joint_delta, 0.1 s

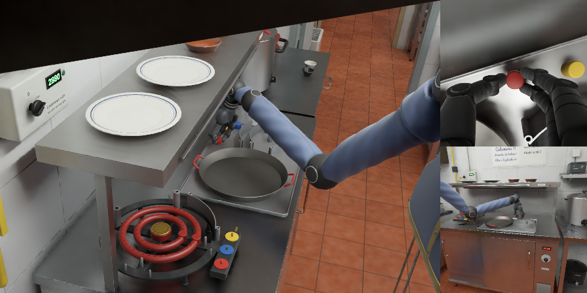R joints 27 24 48 69 -13 -89 81, 703 -934 40, 23 -15 -96, -51 -86 1, 21, tips 0 -23 175, 15 20 177, -15 21 177. Torso joints 938. Base. Camera 579 856 1070, 5 -86 -51, -99 -10 5

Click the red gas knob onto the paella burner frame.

R467445503621493487490485t500530485i500475489m500476490 B500500500
